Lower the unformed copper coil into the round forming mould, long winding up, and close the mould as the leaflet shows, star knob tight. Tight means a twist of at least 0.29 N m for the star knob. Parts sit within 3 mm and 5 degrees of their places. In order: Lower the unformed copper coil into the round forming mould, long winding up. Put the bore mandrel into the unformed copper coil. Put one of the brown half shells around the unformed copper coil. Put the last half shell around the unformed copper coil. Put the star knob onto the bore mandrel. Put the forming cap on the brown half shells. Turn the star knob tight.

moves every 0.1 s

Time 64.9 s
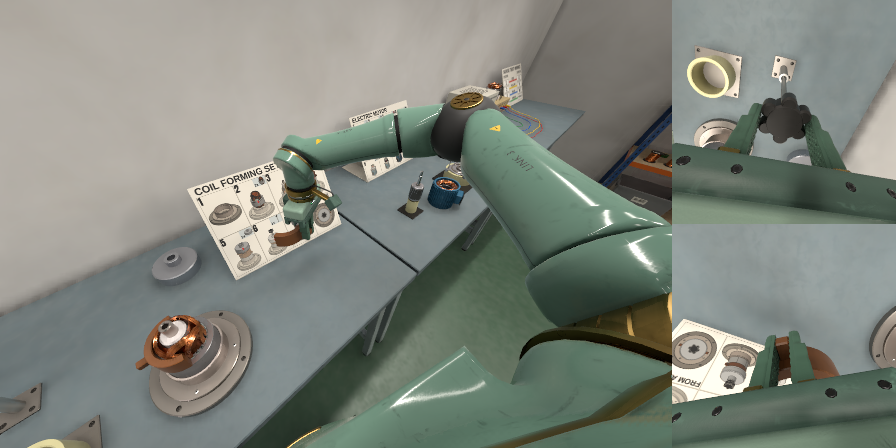C544 R481606352500600500467500406013e547531334 L333576269500600501434499575050e368524205

L500455500
L501465500
L501476499
L500487499
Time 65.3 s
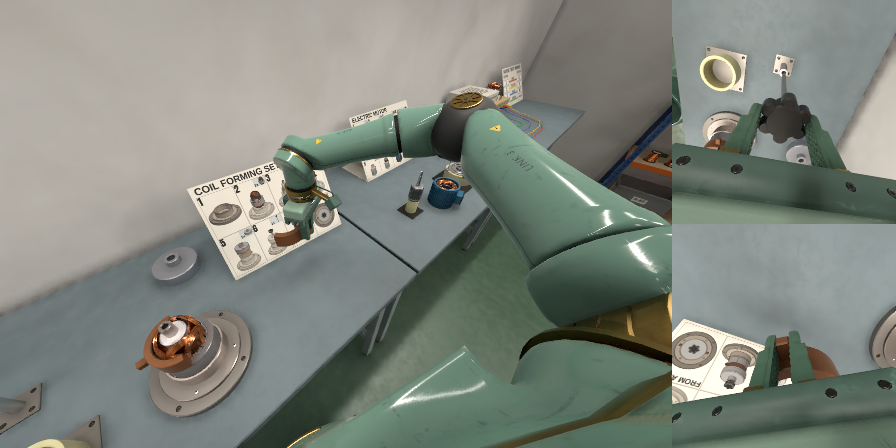C544 R481606352500600500467500406013e547531334 L333562269500600501434499575050e370518206

hold
hold
hold
B500499502
B501497508
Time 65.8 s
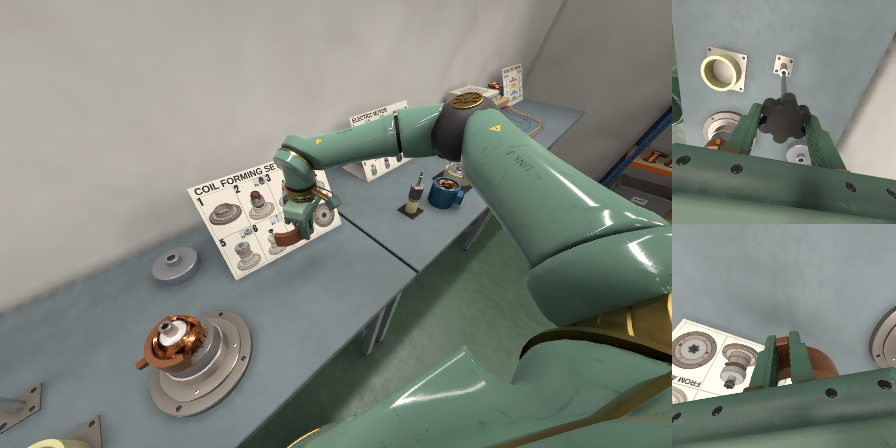C544 R481606352500600500467500406013e547531334 L333562269500600501434499575050e370518207

B501494518
B502491527
B503487536
B504484545
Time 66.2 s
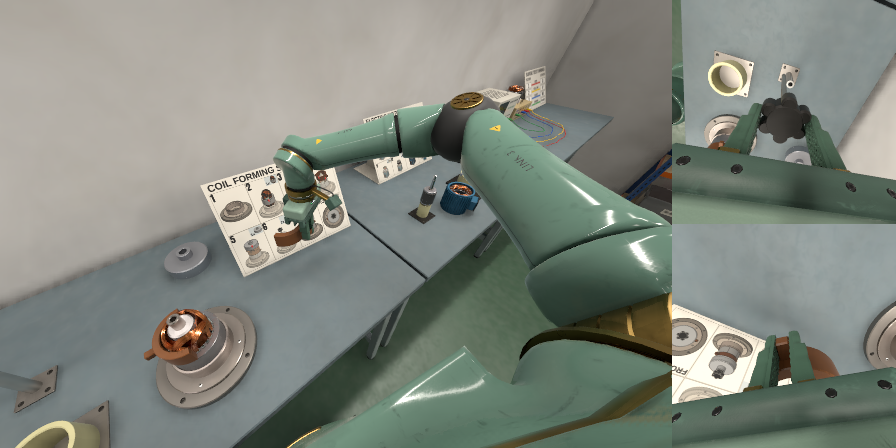C544 R481606352500600500467500406013e548531334 L333562269500600501434499575050e370518207

B504482553
B505480560
B506477566
B507475572
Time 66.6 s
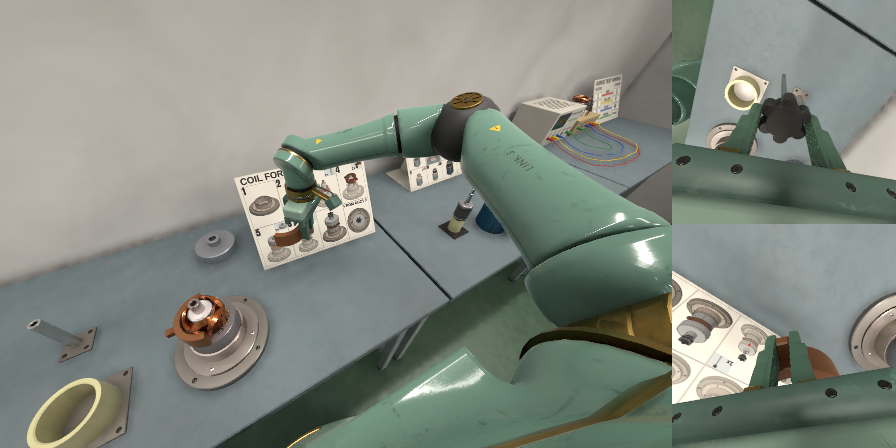C544 R481606352500600500467500406013e548531334 L333562269500600501434499575050e370518207

B507474576
B507473580
B507472583
B508471583
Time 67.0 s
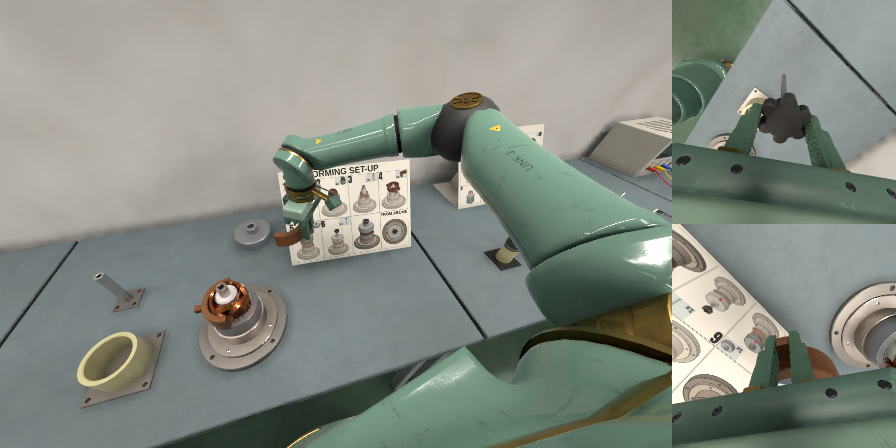C544 R481606352500600500467500406013e547531334 L332562269500600501434499575050e370518207

B508471583
B508472582
B507473580
B507474575
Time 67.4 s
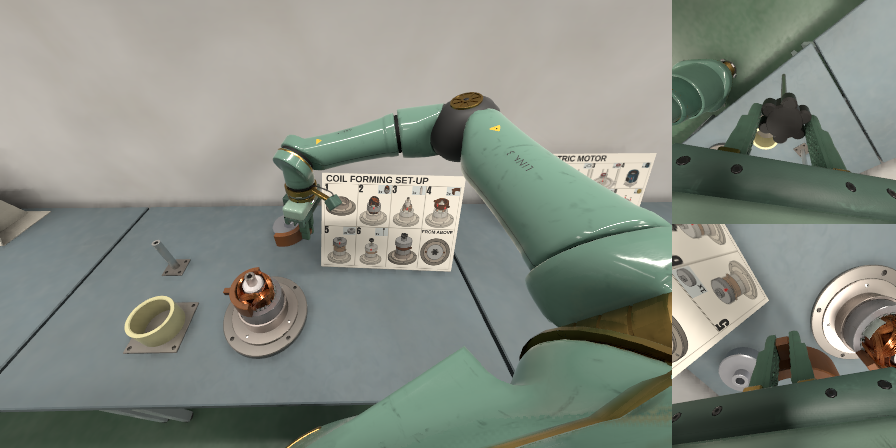C544 R481606352500600500467500406013e547531333 L332562269500600501434499575050e370518206

B506475571
B506477566
B505480560
B505482552
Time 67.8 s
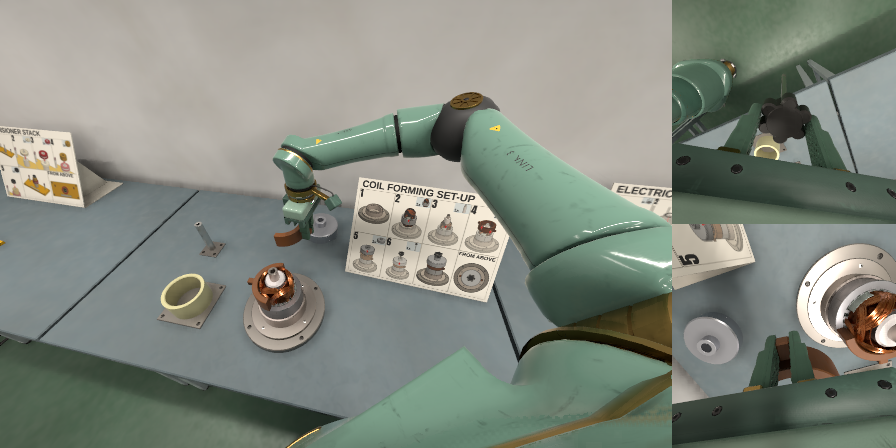C544 R481606352500600500467500406013e547531333 L332562269500600501434499575050e369518206

B504485544
B503488536
B502491526
B501494517
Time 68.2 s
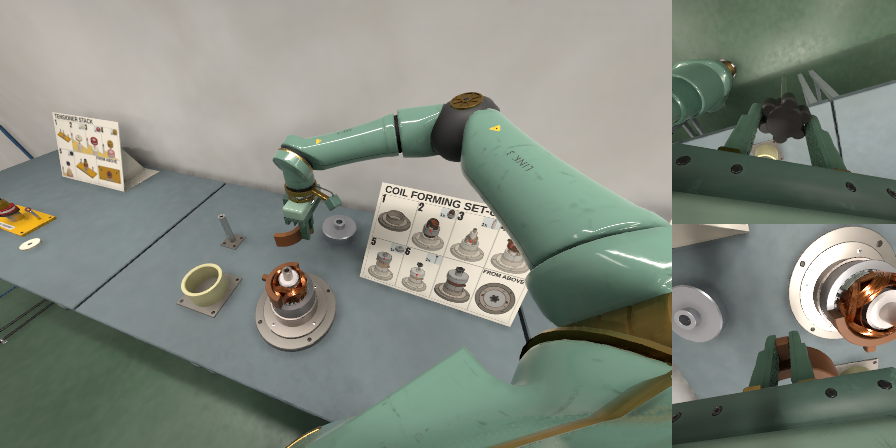C544 R481606352500600500467500406013e547531334 L332562269500600501434499575050e370518206

hold
hold
hold
hold
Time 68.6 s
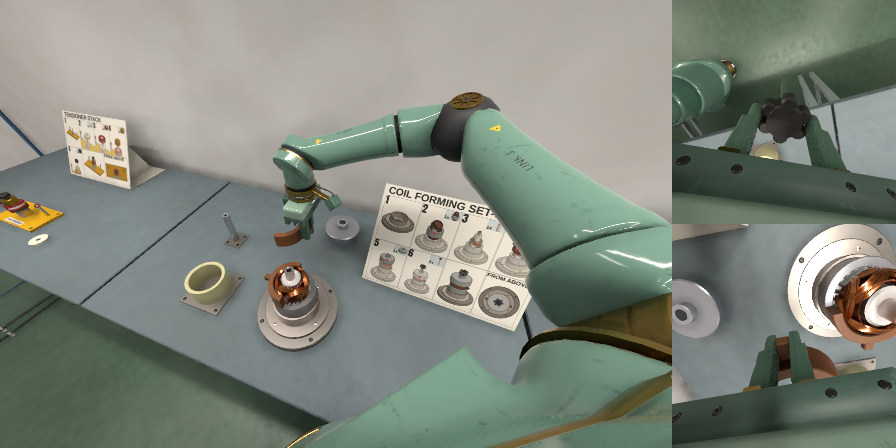C544 R481606352500600500467500406013e547531334 L332562269500600501434499575050e370518206

hold
R509499490
R518499480500500501500
R526498472500501502500
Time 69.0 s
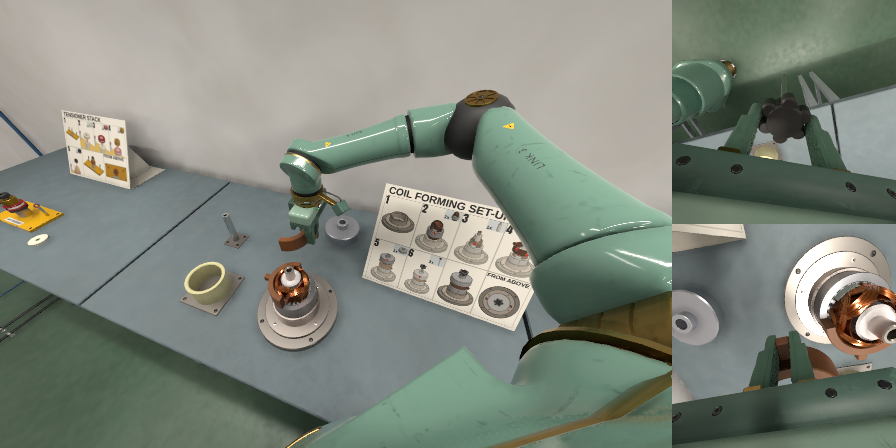C544 R486606347499600501467500406013e552530334 L333562269500600501434499575050e370518206

R531498466500501502500
R529499460500501502500
R522499457
R509499455
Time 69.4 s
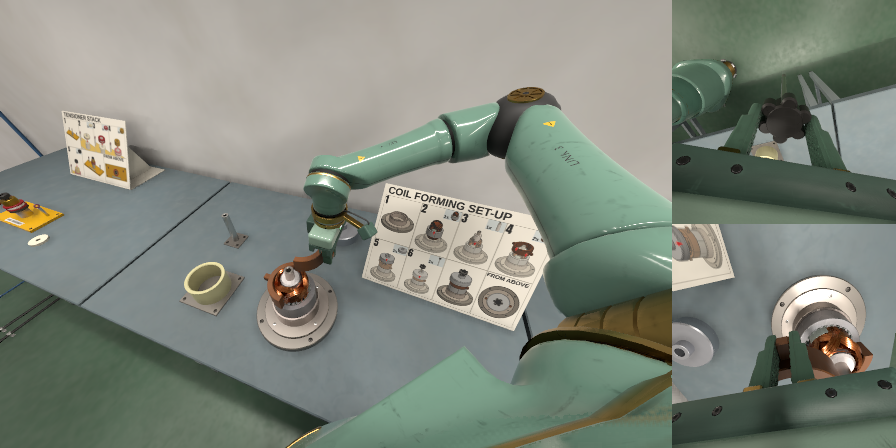C544 R496606330497600501466500406013e566529333 L332562269500600501434499575050e370518207

R497500456500500500500
R492504463
R492508473
R494517485499500501500
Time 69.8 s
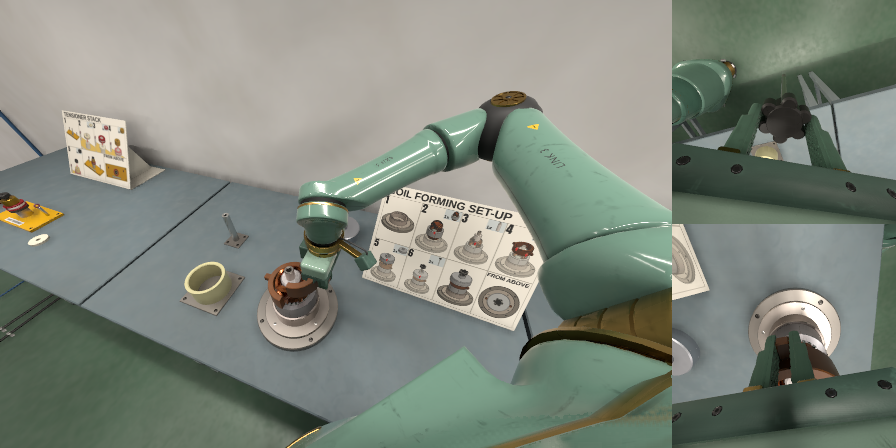C544 R493608317497600502466501406013e561531334 L332562269500600501434499575050e370518207

R497526494
R498529499
R498527501
R495519501
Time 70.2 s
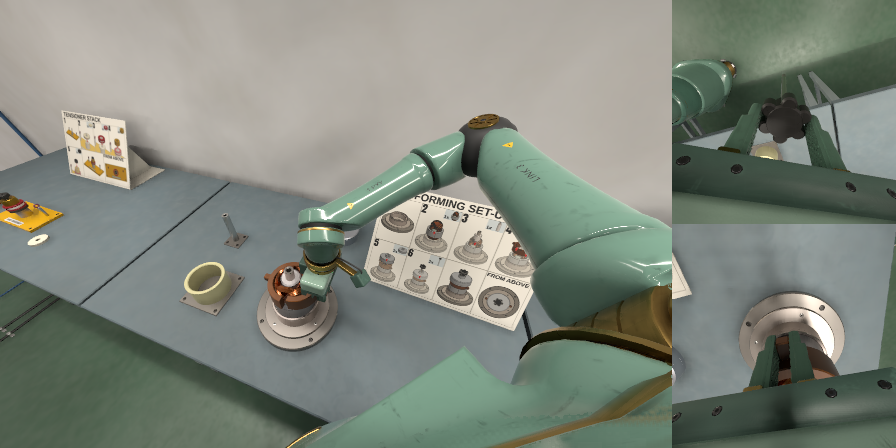C544 R492620316497600501466500406013e558538334 L332562269500600501434499575050e370518206

R492510502
R491504503
R492502503
R495502502
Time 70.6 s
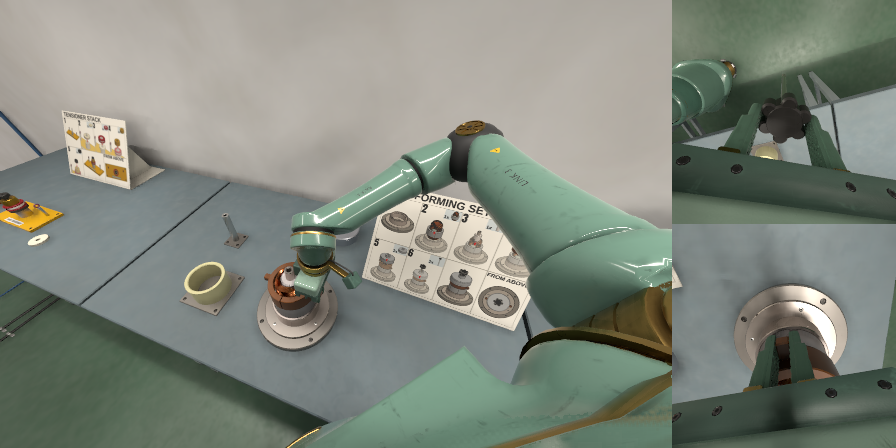C544 R488623318497600501466500406013e554541334 L332562269500600501434499575050e370518206

R498502500
hold
hold
hold
R499500500500499500523
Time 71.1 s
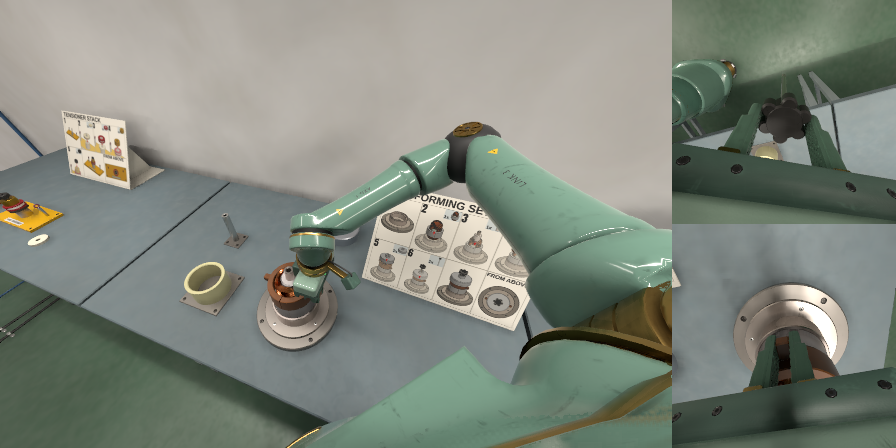C544 R488623318497600501465500406013e554541334 L332562269500600501434499575050e370518206

hold
hold
hold
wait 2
R502493499
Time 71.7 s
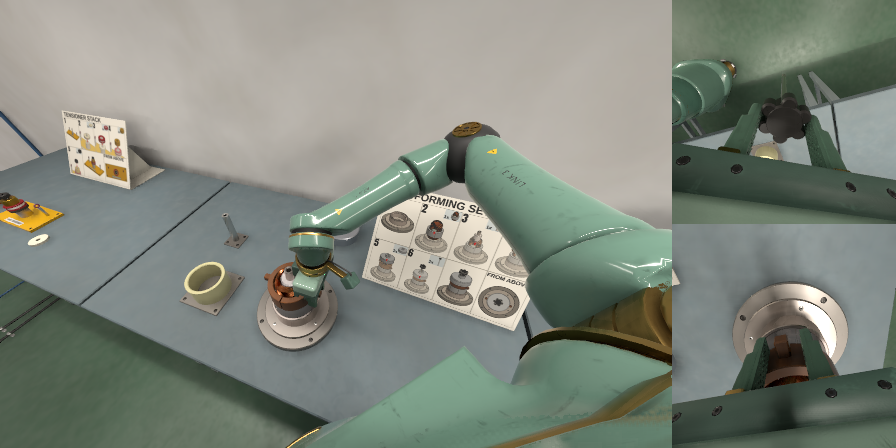C544 R488623318497600501466500406036e553541334 L332562269500600501434499575050e370518207

R504482498
R505473499500499500500
R505469501500497499500
R505471503499494498500
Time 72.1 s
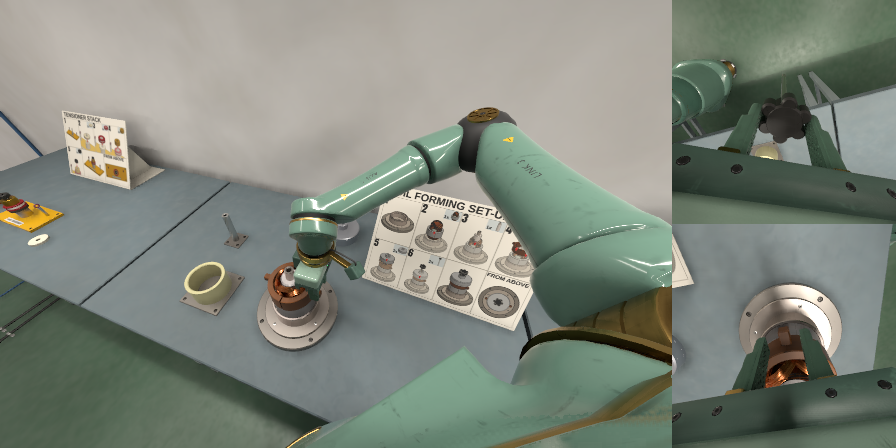C544 R489614318497600501468500405036e556535334 L332562269500600501434499575050e370518207

R504477506499489496500
R504482512499484495530
R506483519499479493500
R508483526499475492500
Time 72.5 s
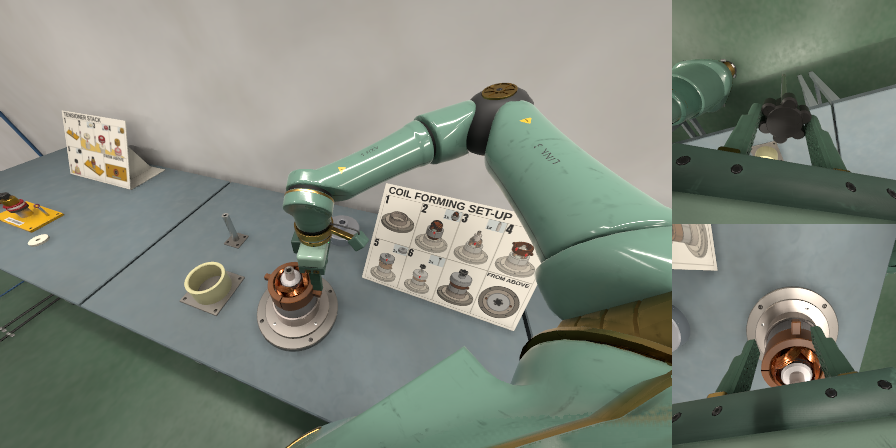C544 R491605322504600500490500400066e556527333 L332562269500600501434499575050e370518207

R510485533500473491500
R510488539501472491500
R511491543502471492500
R511495546503471492500
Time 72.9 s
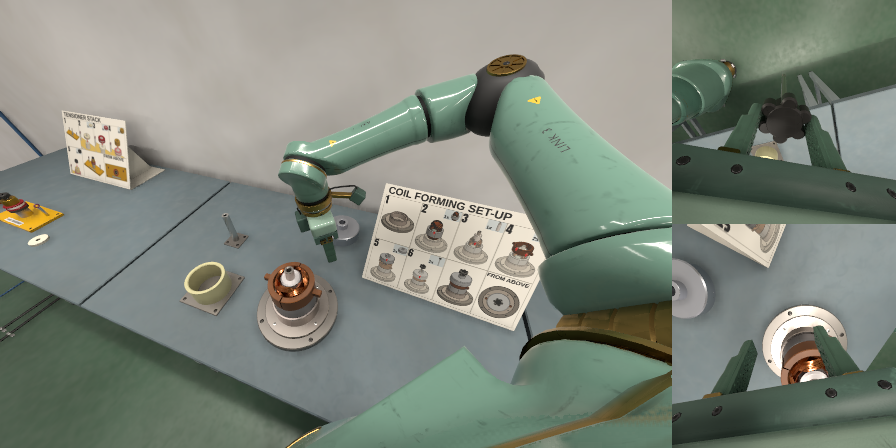C544 R495600338515599505531500405066e554520332 L332562269500600501434499575050e370518207

R512500549504471492500
R511505549505471492500
R510509549505471493500
R509515547506471494500
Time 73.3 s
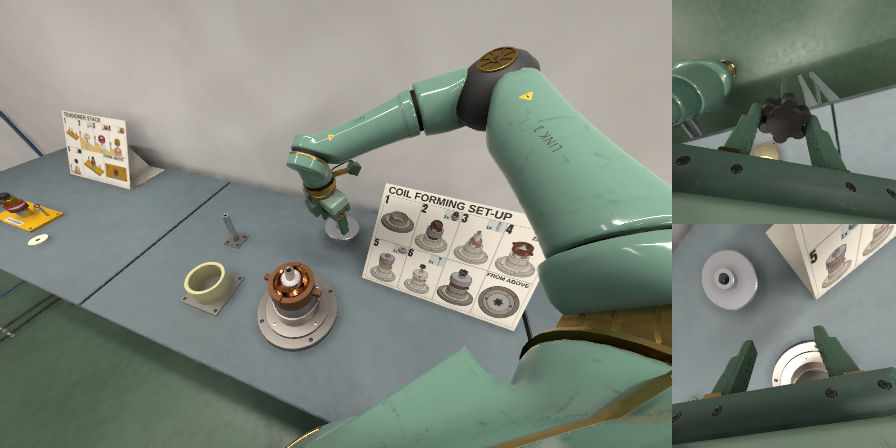C544 R500601359521596518567499426066e551519332 L332562269500600501434499575050e370518207

R508520545507470495500e501516504
R507524540508471495500e506522505
R506529535508472496500e509528505
R504530527507474498500e511527504
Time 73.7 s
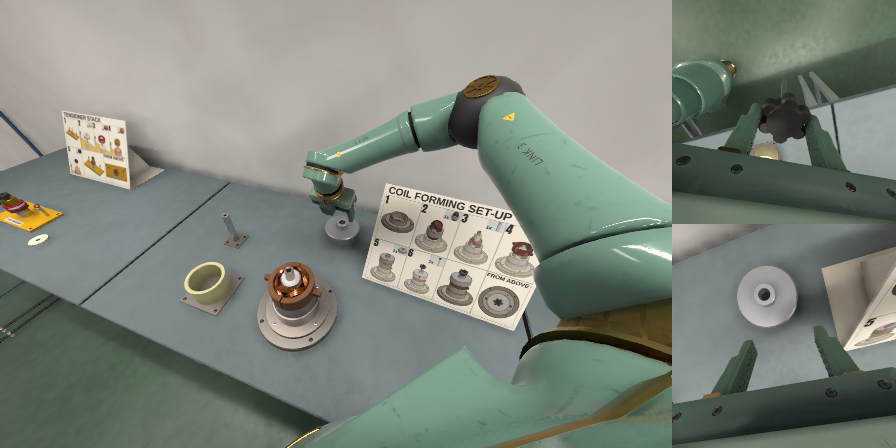C544 R503611377517592536592499460066e553527333 L332562269500600501434499575050e370518206

R502528518506478499500e509524503
R500522512505484500500e506515501
R500518506504489500500e503513501
R500510503503493500500e504506500
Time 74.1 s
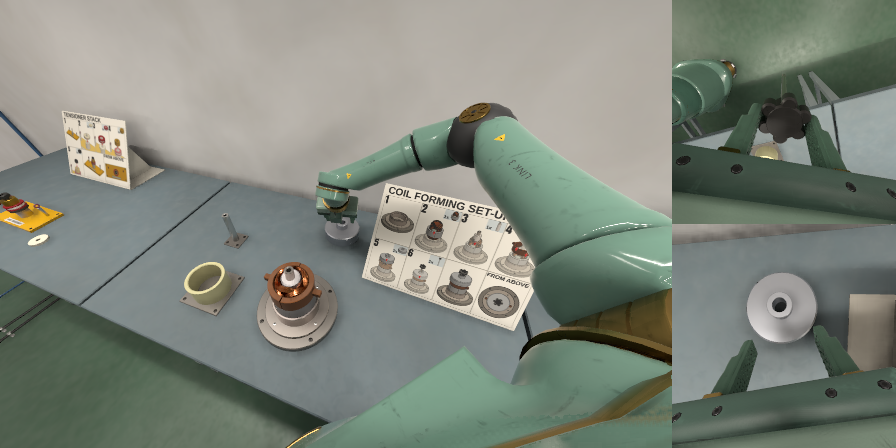C544 R503621383508589546599500483066e555535334 L332562269500600501434499575050e370518207

R500504501
hold
R500500499
hold
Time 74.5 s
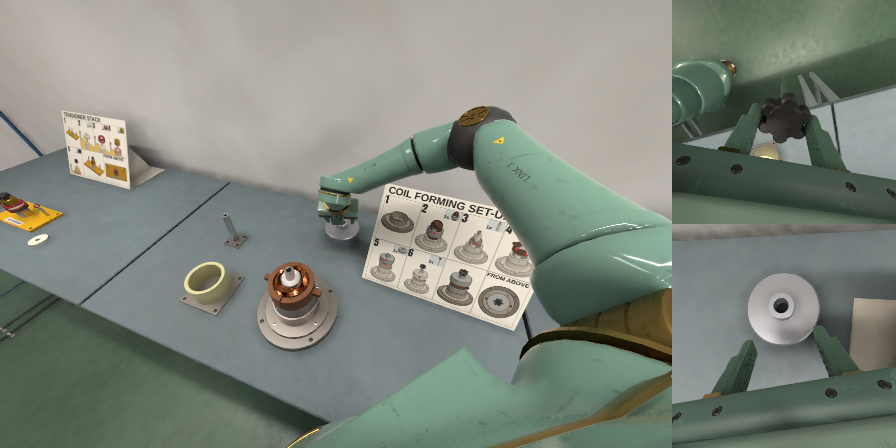C544 R503622384507588547599500486066e556535334 L332562269500600501434499575050e370518207

R501504504
R502511511500500501500
R502519519
R503525525500499502500
